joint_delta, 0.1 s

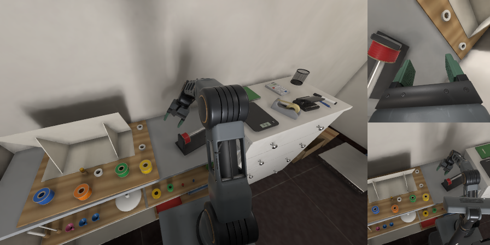R joints 6 29 92 32 69 8, 537 41 144, -5 50 -86, 49 77 41, 69. Torso joints 488. Base. Camera 18 142 658, 67 -21 -71, -30 -95 0

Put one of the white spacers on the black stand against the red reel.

R481506498507461422499 B500500500
